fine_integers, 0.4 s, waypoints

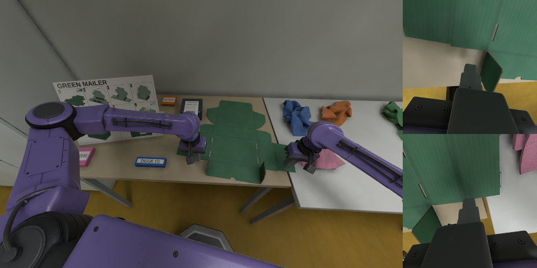R 485 -273 51, -1 9 -100, 7 -99 -9, 0. L 422 105 61, 1 -16 -99, 6 -98 16, 0. Base. Head 13 52. Camera 123 18 617, 60 14 -78, 23 -97 0
48454,-27289,5078,-30533,-1015,124,0,42199,10474,6074,29783,945,120,0,0,0,0,2326,9005

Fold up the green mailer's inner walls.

54191,-33523,3194,-31337,-1036,15,0,48223,19680,4483,30870,986,20,44,-5,0,-5,2319,9004
